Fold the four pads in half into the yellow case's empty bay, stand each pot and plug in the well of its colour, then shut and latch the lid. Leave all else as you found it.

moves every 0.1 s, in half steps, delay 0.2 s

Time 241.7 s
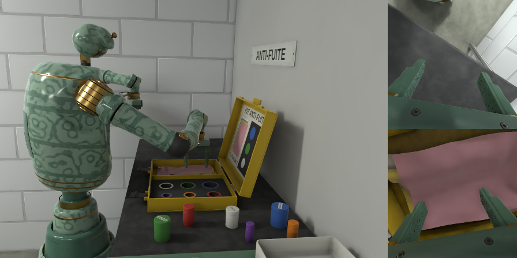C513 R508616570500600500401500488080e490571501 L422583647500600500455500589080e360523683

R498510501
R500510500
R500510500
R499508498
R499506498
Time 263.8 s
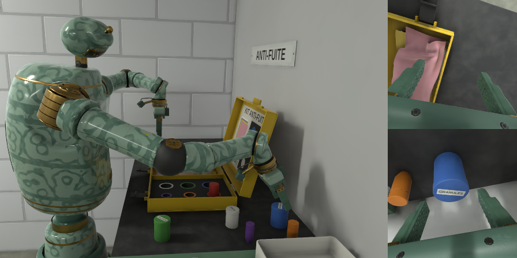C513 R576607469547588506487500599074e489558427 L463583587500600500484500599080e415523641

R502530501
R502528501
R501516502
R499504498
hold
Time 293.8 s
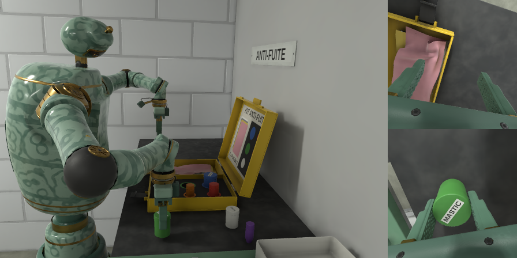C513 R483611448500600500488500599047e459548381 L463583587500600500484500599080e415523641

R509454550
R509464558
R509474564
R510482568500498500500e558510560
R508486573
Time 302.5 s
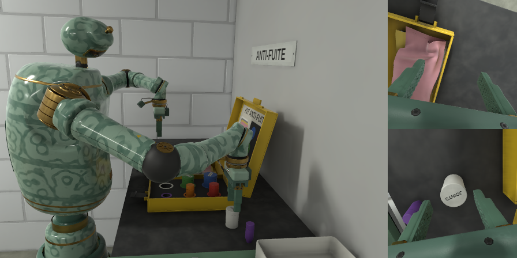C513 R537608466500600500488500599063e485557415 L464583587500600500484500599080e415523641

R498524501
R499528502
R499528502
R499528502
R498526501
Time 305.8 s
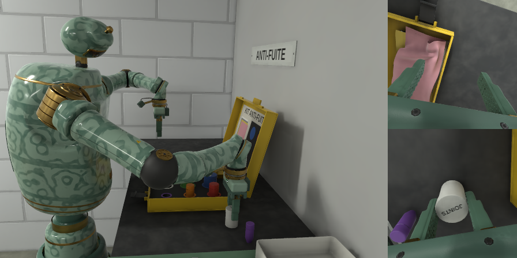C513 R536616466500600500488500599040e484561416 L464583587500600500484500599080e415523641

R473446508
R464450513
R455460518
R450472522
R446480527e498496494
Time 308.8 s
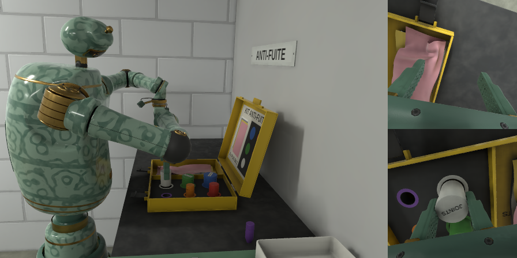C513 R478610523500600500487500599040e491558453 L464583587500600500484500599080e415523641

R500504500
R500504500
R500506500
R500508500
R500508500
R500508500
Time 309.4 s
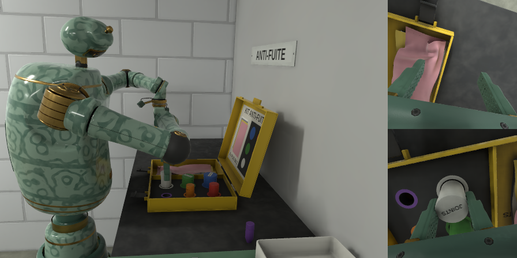C513 R479611523500600500487500599040e491559453 L464583587500600500484500599080e415523641

R498508499
R498508499
R500508500
R500508500e496514499
R498508501
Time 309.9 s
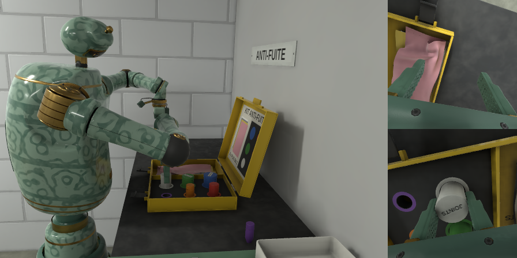C513 R479614523500600500487500599040e490561452 L464583587500600500484500599080e415523641

R499508498
R499506498
R500508500
R498508501
R500500500
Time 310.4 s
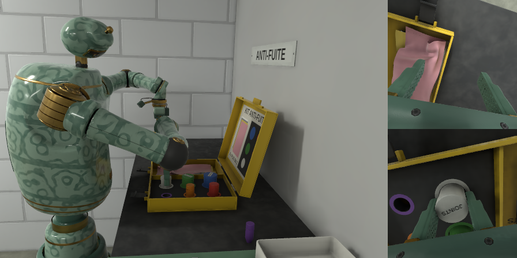C513 R479616523500600500487500599040e489564452 L464583587500600500484500599080e415523641

hold
hold
hold
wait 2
R498500499500500500513
hold
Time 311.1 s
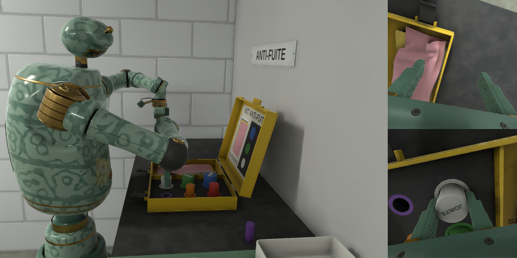C513 R479616523500600500487500599040e489564452 L463583587500600500484500599080e415523641

hold
hold
hold
R500496500
R500490500
R498480501
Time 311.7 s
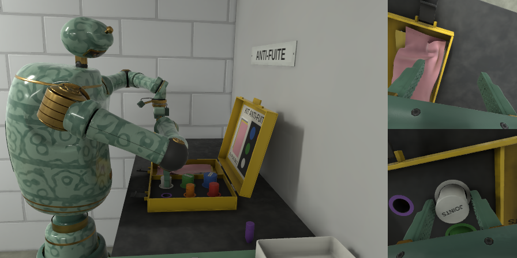C513 R479616523500600500487500599053e489564452 L464583587500600500484500599080e415523641

R498468501
R500452500
R500438500
R500454500
R500482500
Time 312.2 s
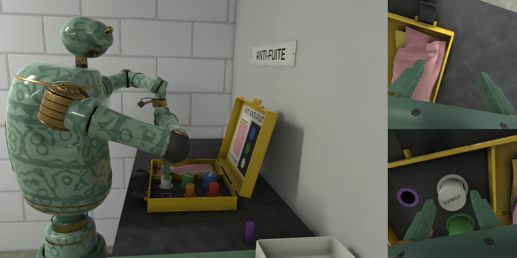C513 R479607523500600500487500599053e491558453 L464583587500600500484500599080e415523641

hold
hold
hold
R510496478e501504477
R523492458e502500453
R530492447e502498445
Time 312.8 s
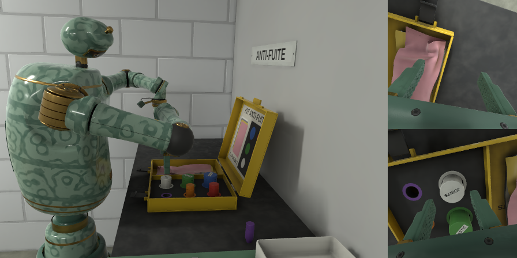C513 R479603523500600500487500599053e493553453 L464583587500600500484500599080e415523641

R532492446e499496444
R531492444e497496442
R534492441498502501497e494496441
R538492438
R541494437
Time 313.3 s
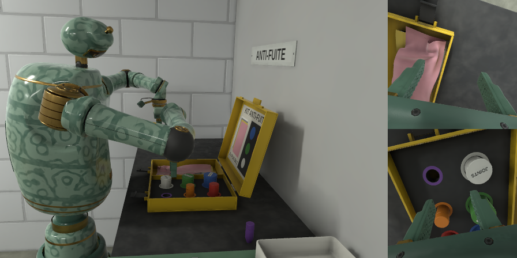C513 R488601509500600500487500599053e493553435 L464583587500600500484500599080e415523641

R545494434
R548496431
R551498428e478504442
R555500427e475508445
R559500427
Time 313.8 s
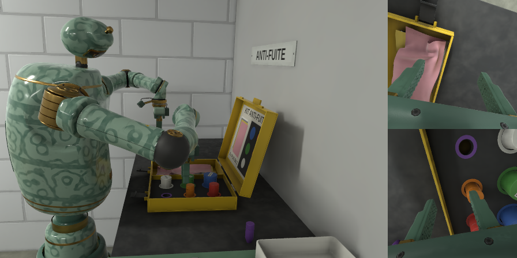C513 R499600493500600500488500599050e490551421 L463583587500600500484500599080e415523641

R563500426500500500497
R566502428
R566502429
R565502434
R565502438
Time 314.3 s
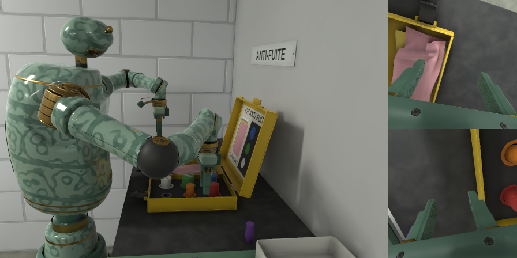C513 R518600471500600501488499599047e483552407 L464583587500600500484500599080e415523641

R560504444
R556504449e499508502
R550504453
R548504458
R541506464498500499500
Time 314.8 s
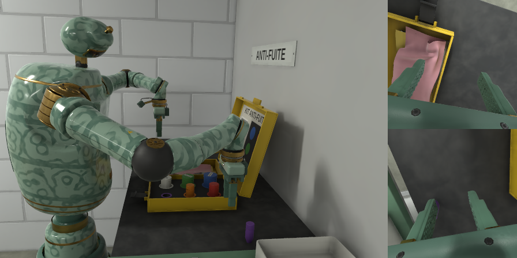C513 R535601455500600501488499599047e482553406 L464583587500600500484500599080e415523641

R536510468
R534524473
R526536477
R515526487
hold
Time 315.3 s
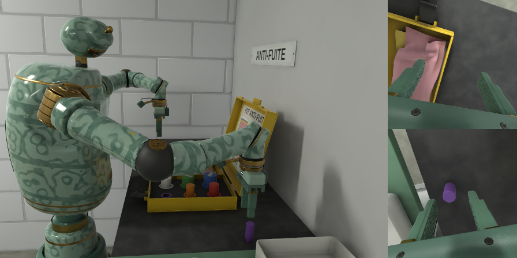C513 R545604446500600500488500599047e484554409 L464583587500600500484500599080e415523641

R501500502
hold
R499502502
R499512502
R499522502
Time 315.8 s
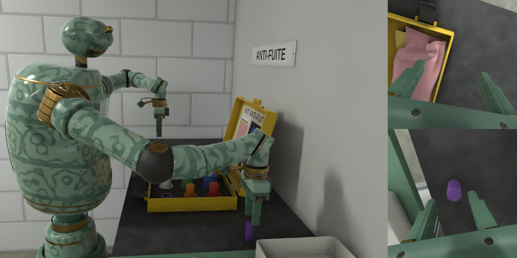C513 R547608445500600500488500599047e484555410 L463583587500600500484500599080e415523641

R497528503
R497530503
R499528502
R498526501
R498516501
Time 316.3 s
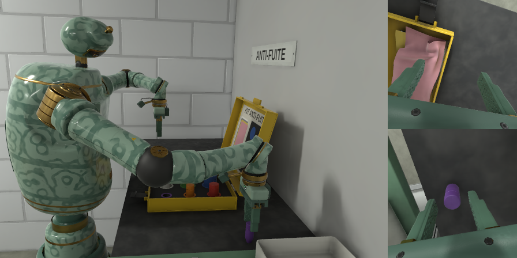C513 R547615446500600500488500599047e483559412 L464583587500600500484500599080e415523641

hold
hold
R498498501500500500496
hold
R500500500500500500496
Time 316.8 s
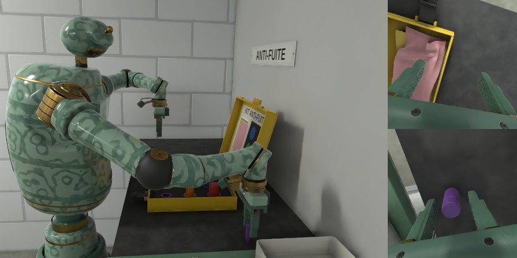C513 R547618446500600500488500599045e483560412 L464583587500600500484500599080e415523641

hold
R500498500502500499496
hold
R498500499500500500496
hold
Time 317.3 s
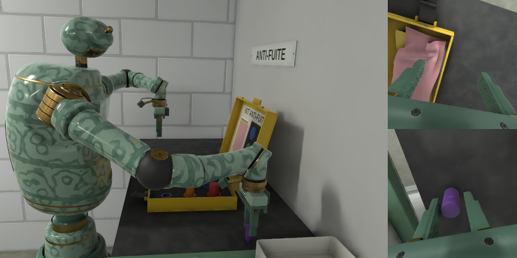C513 R547618446500600500488500599035e483560412 L464583587500600500484500599080e415523641

R500498500500500500496
R500498500
R500498500500500500496
hold
R498500501500500500496
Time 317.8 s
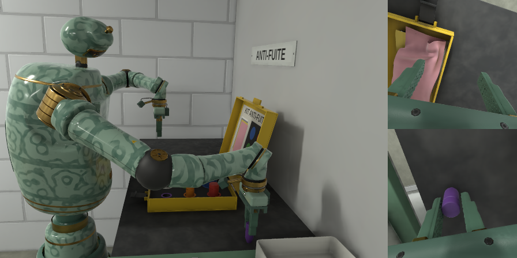C513 R547618446500600500488500599027e483560412 L464583587500600500484500599080e415523641

hold
hold
hold
R498478499
R494456500
R489448504
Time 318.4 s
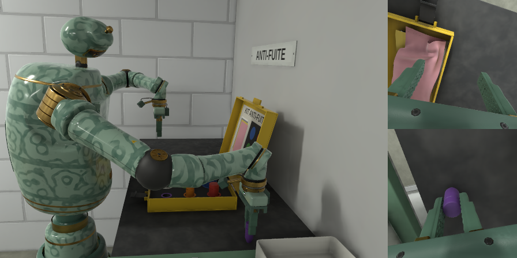C513 R546617446500600500488500599023e483559411 L464583587500600500484500599080e415523641

R480452508499498502500
R467454516
R458458526
R451468530
R445476534
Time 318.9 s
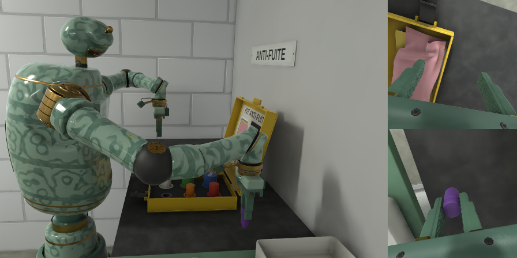C513 R542605448500600500487500599023e482555407 L464583587500600500484500599080e415523641

R442482535
R438486536
R433490540
R430490545
R427490548502502501500
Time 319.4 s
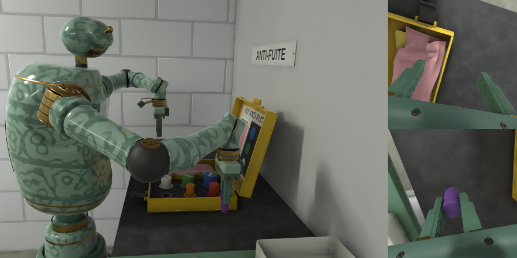C513 R527599456500600499487501599023e480551402 L464583587500600500484500599080e415523641

R425492550
R429494553e510502514
R432496557e516504524
R437496559500500500500e521500533
R442498562
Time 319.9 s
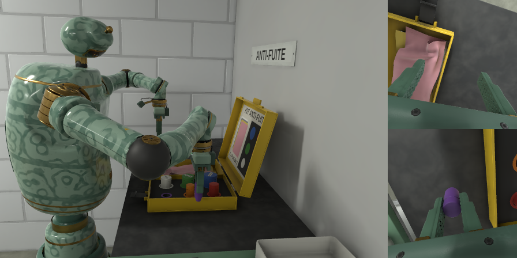C513 R507597469500600500488500599023e481550403 L463583587500600500484500599080e415523641

R447500565
R450502568
R452504569
R455506564e523508562
R462508554e516512554
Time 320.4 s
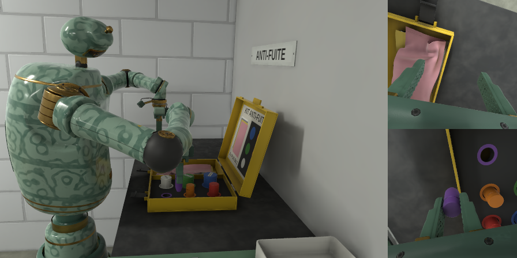C513 R491597486500600499488500599023e488550415 L464583587500600500484500599080e415523641

R472510544e510514547
R481516533e504516532
R486528521
R492542515
R495550510
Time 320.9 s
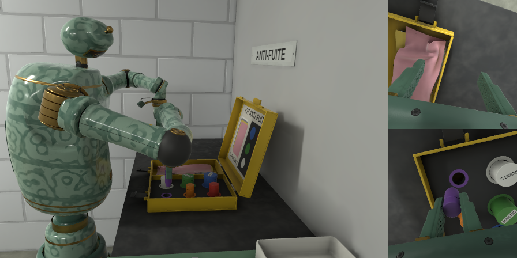C513 R482601500499600499488500599023e491554430 L464583587500600500484500599080e415523641

R497532505
R498510501
hold
hold
hold
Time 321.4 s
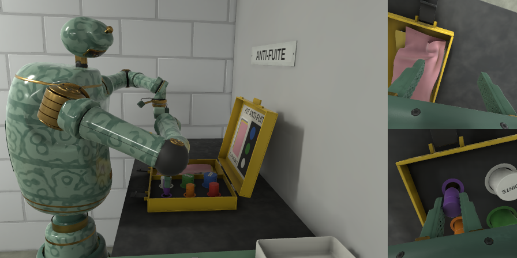C513 R481609502499600500488500599023e490559431 L464583587500600500484500599080e415523641

R500500500
R500502500
R498506501
R498508501
R500508500
R500508500
R500508500
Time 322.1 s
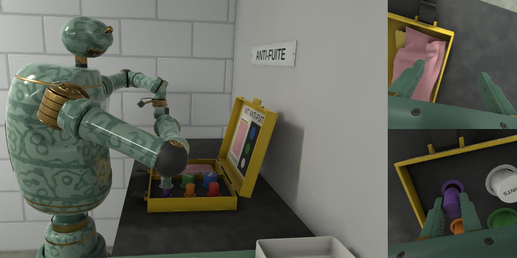C513 R481611502499600500488500599023e489560431 L464583587500600500484500599080e415523641

R498508501
R498508501
R500508500
R499508498
R499508498
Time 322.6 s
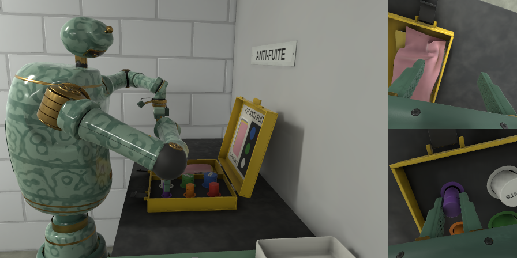C513 R481613502499600500488500599023e489562431 L464583587500600500484500599080e415523641

R498508501
R498508501
R500508500
R499508498e493514498
R499508498
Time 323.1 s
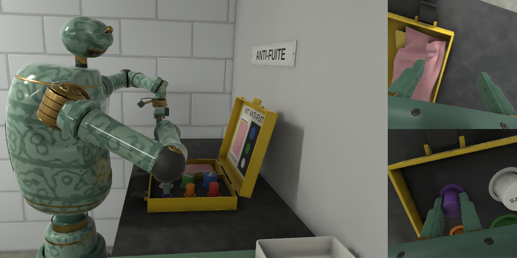C513 R481616502499600500488500599023e488563431 L464583587500600500484500599080e415523641

R500500500
hold
hold
hold
hold
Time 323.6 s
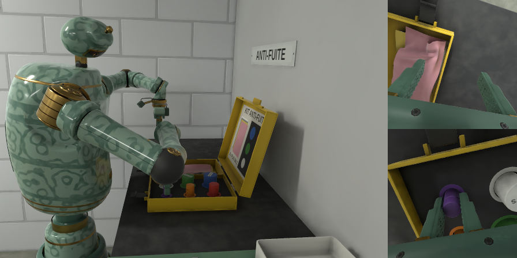C513 R481616502499600500488500599023e487565431 L464583587500600500484500599080e415523641

hold
R498500499500498500513
hold
hold
hold
R500496500
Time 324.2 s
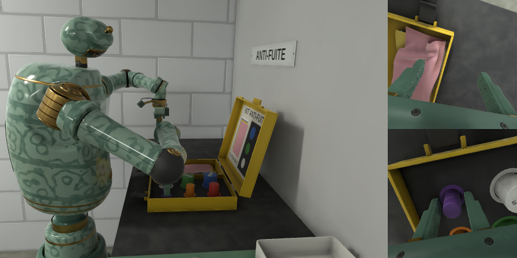C513 R481616502500600500487500599036e487565431 L464583587500600500484500599080e415523641

R500494500
R500486500
R500474500
R500462500
R499446498
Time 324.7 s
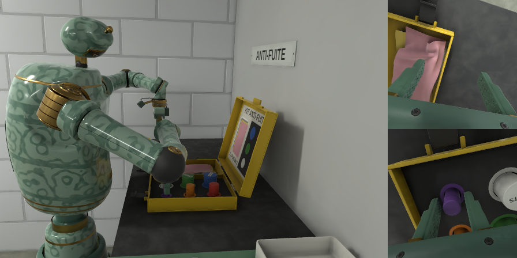C513 R481614502500600500487500599036e488564431 L464583587500600500484500599080e415523641

R499446498
R500470500
hold
hold
hold
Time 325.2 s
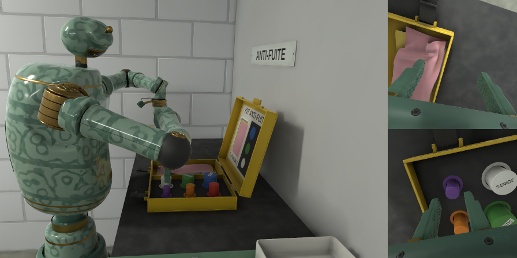C513 R481604502500600500487500599036e491554431 L463583587500600500484500599080e415523641

hold
R500474506500502500518
R500448515500502500539
R503432522501500498500
R504424526501500498515
R507422529501502496500e512438534
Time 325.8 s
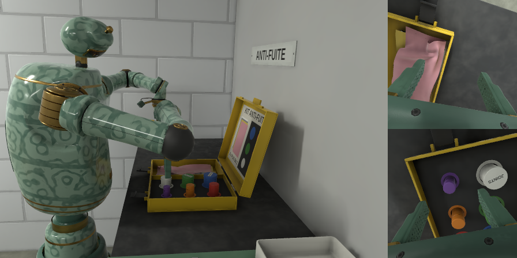C513 R481596504500600500488500599075e493550433 L464583587500600500484500599080e415523641

R509424531500500494510e509442535
R511434530501500496500
R510446526501500496500
R505468515
hold
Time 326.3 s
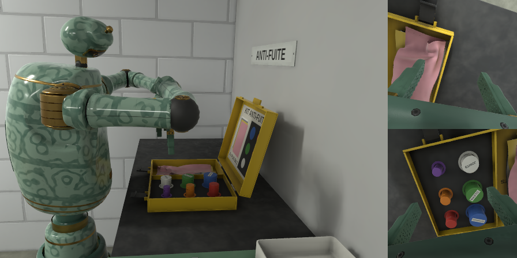C513 R484576513505600501488500599100e496530443 L464583587500600500484500599080e415523641

R500498500
R500500500
R502496501
R513482500501500491500
R523464501502500480500
R530454503501500477500e497464505
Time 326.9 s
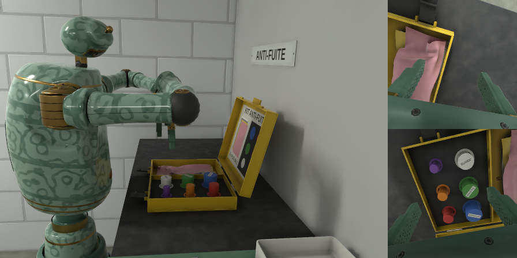C513 R484574514505600501488500599100e496529443 L464583587500600500484500599080e415523641

R537450505503500474500e497468503
R542448506504500474500e496466499
R547444504503500470500e494464502
R551442503503500468500e494468502
R554440506502500466500e495474504
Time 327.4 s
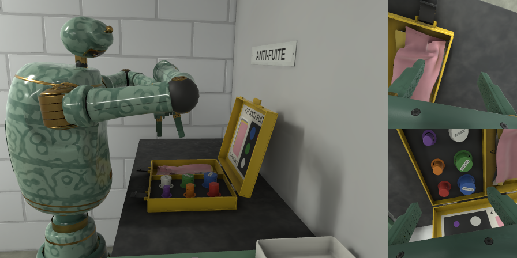C513 R493562515526596504488499599100e495520444 L464583587500600500484500599080e415523641

R559442507504500465500
R561444506504500465500
R560448505505500467500
R556452506503500470500
R554456504503500470500e503514503
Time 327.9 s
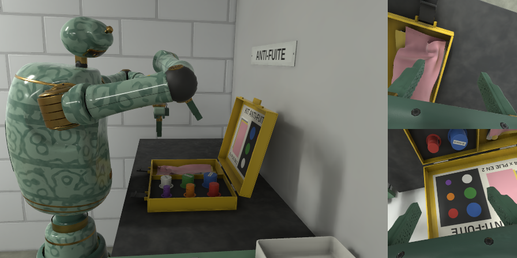C513 R509546517555583507488500599100e494513444 L463583587500600500484500599080e415523641

R550460506504500472500
R547466504503500476500
R543472504502500479500
R526484503502500485500
hold
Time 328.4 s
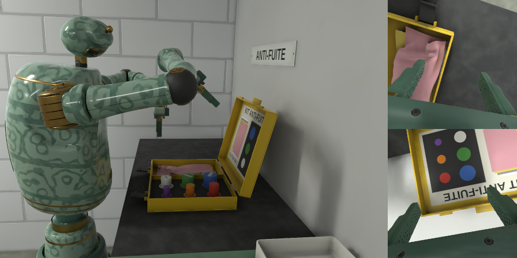C513 R525534519575565509488500599100e495517445 L464583587500600500484500599080e415523641

hold
hold
hold
B497505500
B492513500
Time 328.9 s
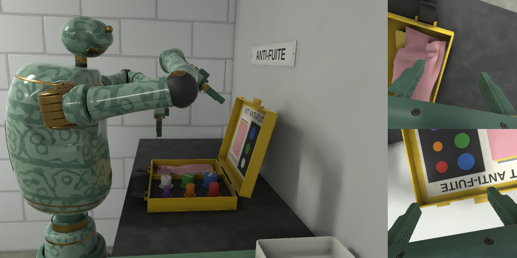C513 R527533519578561510488500599100e495518445 L463583587500600500484500599080e415523641

B487520500
B483526499
B480531499
B478533499
R498498501 B479531500
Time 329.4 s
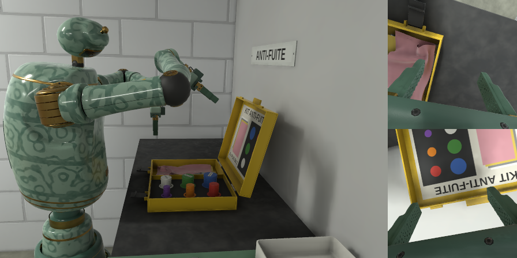C513 R519533527578561510488500599100e485518455 L456583596500600500484500599080e406523651

B482527500
B486522499
B491514499
B496506500
hold
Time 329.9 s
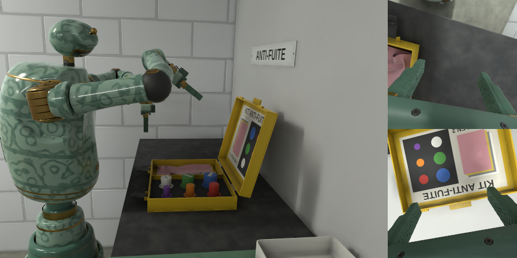C513 R508533540578561509488500599100e475517465 L444583608500600500484500599080e396523661

hold
hold
hold
hold
hold
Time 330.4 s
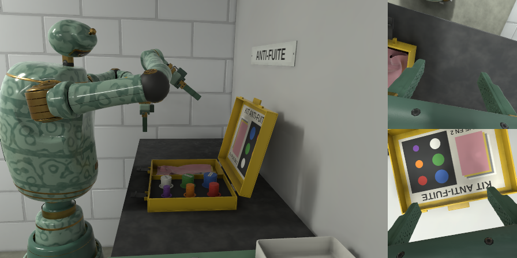C513 R507533541578561509488500599100e474517467 L444583609500600500484500599080e395523663

R523488499499500498500
R544478501501500496503
R557476503501500496500
R564478503500500494500
R568480502501500491500
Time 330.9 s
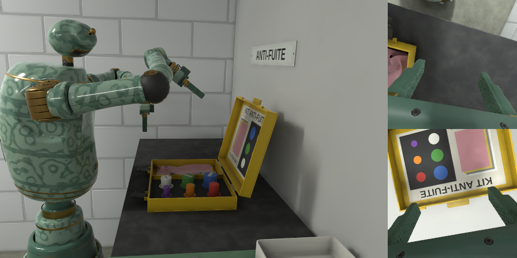C513 R512531541579560509488500599103e474519467 L443583609500600500484500599080e395523663

R574484502501500491505
R578486503501500491500
R581492504501500491500
R580498503501500491500
R576502504501500489500
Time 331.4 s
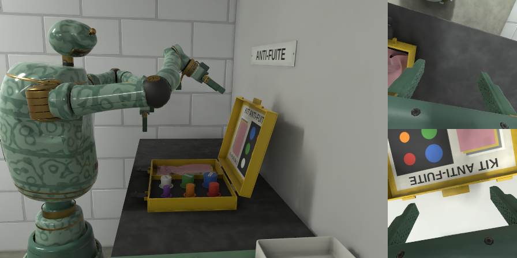C513 R531526542583556509489500599108e475522471 L444583609500600500484500599080e395523663

R570508504501500489500
R562514504501498491500
R556520504500498494500
R547520504500500494500
R528512502
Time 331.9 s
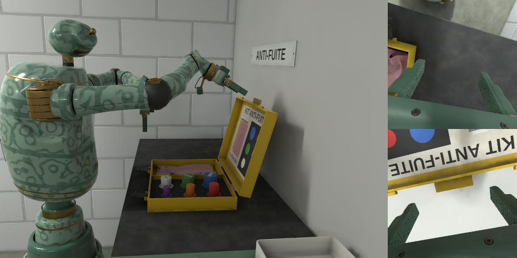C513 R553528544586549510489500599108e474525479 L444583609500600500484500599080e395523663

R509502501
hold
hold
R506502500
R515508502
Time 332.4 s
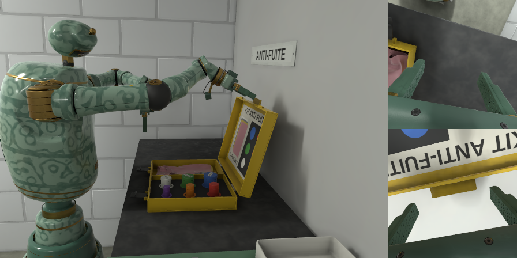C513 R559531544588547509489500599108e474526480 L444583609500600500484500599080e395523663

R520510504
R522512504499498498500
R522512504
R522512504
R520510504
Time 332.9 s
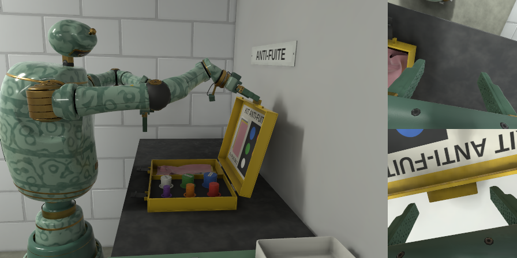C513 R564533545588547510489500599108e473526484 L444583609500600500484500599080e395523663

R517508501
hold
hold
R500498500
hold
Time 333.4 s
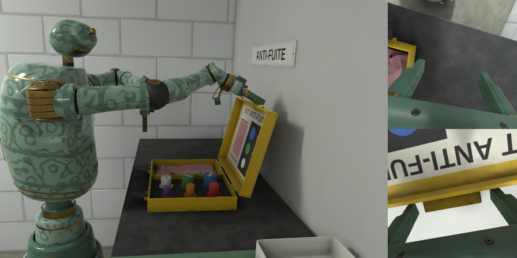C513 R568536546588547510489500599108e473526488 L444583609500600500484500599080e395523663

hold
R498498499502500499497
hold
R499500498500500500497
hold
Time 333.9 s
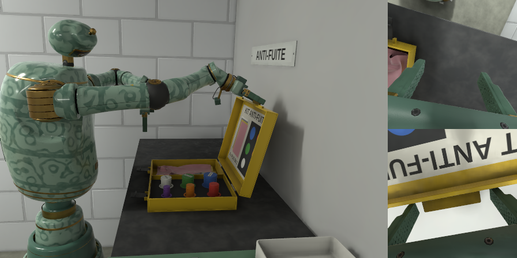C513 R568536546588547510488500599105e473526488 L444583609500600500484500599080e395523663

R498498501500500500497
hold
R499498498500500500497
hold
R498498501500500500497
